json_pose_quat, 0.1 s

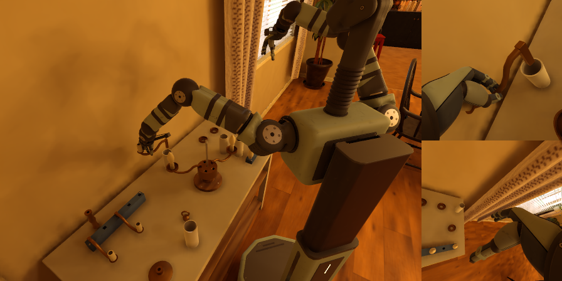R 555 -12 1331, 0 0 -100, 100 0 0, 81, tips 13 -11 103, 20 89 104, 5 90 105, -9 34 55. L 454 612 953, 1 -4 -100, -93 -38 1, 7, tips 13 -28 105, 20 -47 106, 6 -47 105, -8 -36 46. Base. Camera -432 515 1642, 78 -18 -60, -25 -97 -2
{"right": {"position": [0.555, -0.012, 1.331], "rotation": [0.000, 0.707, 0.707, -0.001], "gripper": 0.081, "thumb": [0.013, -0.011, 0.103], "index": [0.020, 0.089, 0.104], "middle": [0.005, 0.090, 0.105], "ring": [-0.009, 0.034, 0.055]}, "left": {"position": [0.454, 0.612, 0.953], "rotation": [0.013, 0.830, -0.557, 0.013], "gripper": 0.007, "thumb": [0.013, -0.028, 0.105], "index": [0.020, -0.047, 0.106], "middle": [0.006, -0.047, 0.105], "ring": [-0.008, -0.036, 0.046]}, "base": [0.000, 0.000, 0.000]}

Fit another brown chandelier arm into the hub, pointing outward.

{"right": {"position": [0.554, -0.012, 1.331], "thumb": [0.013, -0.010, 0.103], "middle": [0.006, 0.090, 0.105], "ring": [-0.009, 0.034, 0.056]}, "left": {"position": [0.479, 0.559, 0.948], "rotation": [0.017, 0.687, -0.727, 0.010], "gripper": 0.000, "thumb": [0.015, -0.044, 0.099], "index": [0.018, -0.039, 0.103], "middle": [0.005, -0.040, 0.101]}}
